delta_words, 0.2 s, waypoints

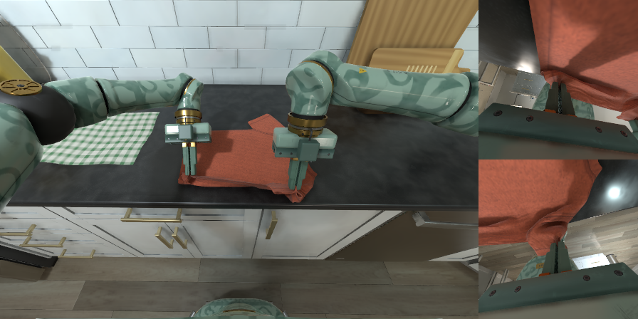R 124 343 219, -1 92 -39, 100 0 -2, 3. L -127 383 283, 4 64 -77, 100 0 5, 3. Base. Head 0 50. Camera 590, 0 77 64, 100 0 0

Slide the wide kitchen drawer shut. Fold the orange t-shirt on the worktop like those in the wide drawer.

R away 13 tipnear 2 ccw 2 close 3 L right 0 tipaway 0 close 3 B500500500
